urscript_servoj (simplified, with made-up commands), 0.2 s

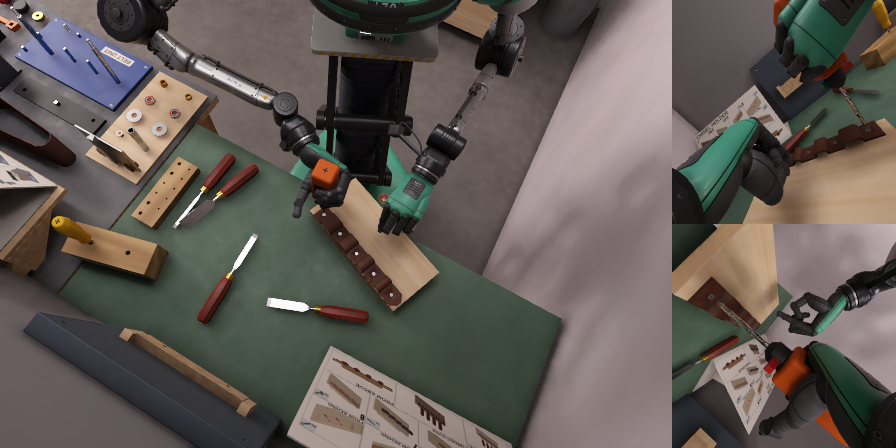R joints 40 63 -77 132 -30 -34 -9, 449 -83 1006, 99 -3 -13, 0 98 -22, 22, tips 17 -9 123, 14 29 90, 5 26 82, -8 24 80, -18 28 83. L joints -9 19 -22 122 16 -37 -3, 434 41 918, 43 -26 -87, -74 45 -50, 0, tips 21 -44 81, 18 -48 124, 6 -44 74, -10 -40 66, -22 -39 60. Torso joints 341. Base. Camera 718 -75 1732, -33 2 -94, -6 100 4
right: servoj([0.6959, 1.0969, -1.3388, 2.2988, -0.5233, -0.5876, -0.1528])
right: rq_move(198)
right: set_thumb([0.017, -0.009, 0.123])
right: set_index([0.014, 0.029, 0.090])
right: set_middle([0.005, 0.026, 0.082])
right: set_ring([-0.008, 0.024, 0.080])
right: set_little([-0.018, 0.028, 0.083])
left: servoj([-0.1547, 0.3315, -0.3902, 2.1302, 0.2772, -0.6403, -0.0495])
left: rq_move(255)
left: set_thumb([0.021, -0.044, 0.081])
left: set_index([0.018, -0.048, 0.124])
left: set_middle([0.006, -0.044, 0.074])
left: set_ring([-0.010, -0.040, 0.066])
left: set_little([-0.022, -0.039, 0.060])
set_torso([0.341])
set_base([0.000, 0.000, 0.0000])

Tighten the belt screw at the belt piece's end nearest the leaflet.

right: servoj([0.6858, 1.0924, -1.3374, 2.2862, -0.5340, -0.5800, -0.1458])
right: rq_move(233)
right: set_thumb([0.015, 0.000, 0.125])
right: set_index([0.009, 0.023, 0.076])
right: set_middle([0.005, 0.025, 0.074])
right: set_ring([-0.008, 0.023, 0.069])
right: set_little([-0.014, 0.025, 0.077])
left: set_index([0.017, -0.048, 0.124])
left: set_ring([-0.009, -0.040, 0.066])
set_base([0.000, 0.000, -0.0001])
